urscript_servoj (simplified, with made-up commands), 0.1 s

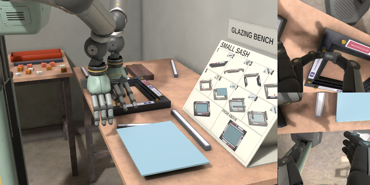R joints 90 57 -122 135 -66 -22 -120, 318 -255 79, 0 0 -100, 24 -97 0, 99, tips 0 -59 145, 23 58 147, 0 58 147, -23 58 147. L joints 85 -6 -112 94 -69 -6 130, 378 -92 57, -1 0 -100, -51 86 0, 0, tips 0 9 129, 23 -100 131, 0 -5 130, -23 -99 132. Torso joints 802. Base. Camera 365 -1301 548, 8 93 -35, 100 -9 -1
right: servoj([1.5759, 0.9947, -2.1258, 2.3606, -1.1570, -0.3803, -2.0963])
right: rq_move(55)
right: set_thumb([0.000, -0.059, 0.145])
right: set_index([0.023, 0.058, 0.147])
right: set_middle([0.000, 0.058, 0.147])
right: set_ring([-0.023, 0.058, 0.147])
left: servoj([1.4785, -0.1105, -1.9588, 1.6330, -1.1987, -0.1125, 2.2728])
left: rq_move(255)
left: set_thumb([0.000, 0.009, 0.129])
left: set_index([0.023, -0.100, 0.131])
left: set_middle([0.000, -0.005, 0.130])
left: set_ring([-0.023, -0.099, 0.132])
set_torso([0.802])
set_base([0.000, 0.000, 0.0000])

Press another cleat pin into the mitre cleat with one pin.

right: servoj([1.5760, 0.9945, -2.1256, 2.3598, -1.1568, -0.3795, -2.0970])
right: rq_move(53)
right: set_ring([-0.023, 0.058, 0.146])
left: servoj([1.4597, -0.1126, -1.9730, 1.6159, -1.1860, -0.1252, 2.2590])
left: set_thumb([0.000, 0.007, 0.128])
left: set_index([0.023, -0.097, 0.134])
left: set_middle([0.000, -0.002, 0.129])
left: set_ring([-0.023, -0.097, 0.134])
set_base([0.000, 0.000, -0.0004])
